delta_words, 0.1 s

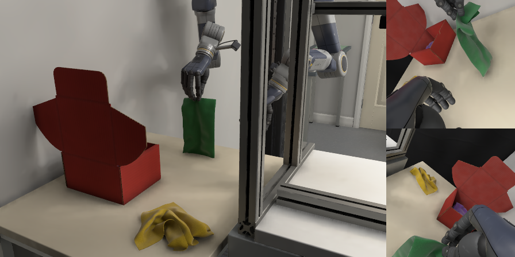R 7 337 1243, -7 99 -12, -50 -14 -85, 0, tips 12 36 125, 21 51 126, 3 51 127, -12 47 122, -27 49 110. L 188 417 1150, 0 100 0, 98 0 21, 40, tips 15 -19 124, 21 -74 125, 4 -74 126, -12 -75 122, -28 -76 109. Base. Camera 549, -1 34 94, 100 3 0

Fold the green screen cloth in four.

R left 8 down 8 near 13t503514496i500492497m501495498r500500500l500500500 L right 0 close 1t500500500i500501500m500501500r500501500l500500500 B500500500
